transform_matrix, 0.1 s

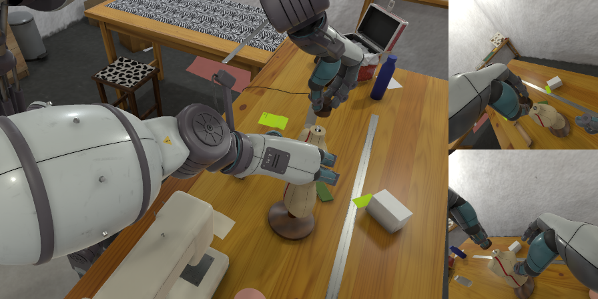R 707 -127 1164, 20 73 -65, 97 -26 0, 64, tips 21 16 153, 30 100 154, 6 100 154. L 742 -2 1209, 0 3 -100, -70 -71 -3, 17, tips 21 -39 153, 34 -76 154, 9 -77 154. Base. Camera 657 -584 1602, -14 70 -70, 97 23 3
right matrix: 0.165 0.966 0.199 0.707 0.629 -0.259 0.733 -0.127 0.760 0.004 -0.650 1.164; gripper: 0.064; thumb: 0.021 0.016 0.153; index: 0.030 0.100 0.154; middle: 0.006 0.100 0.154
left matrix: 0.713 -0.701 0.001 0.742 -0.700 -0.713 0.034 -0.002 -0.023 -0.025 -0.999 1.209; gripper: 0.017; thumb: 0.021 -0.039 0.153; index: 0.034 -0.076 0.154; middle: 0.009 -0.077 0.154
base: 0.000 0.000 0.000

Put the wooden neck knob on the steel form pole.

left matrix: 0.713 -0.701 -0.003 0.743 -0.700 -0.713 0.032 -0.003 -0.025 -0.021 -0.999 1.199; gripper: 0.002; thumb: 0.023 -0.050 0.150; index: 0.032 -0.069 0.152; middle: 0.009 -0.073 0.153
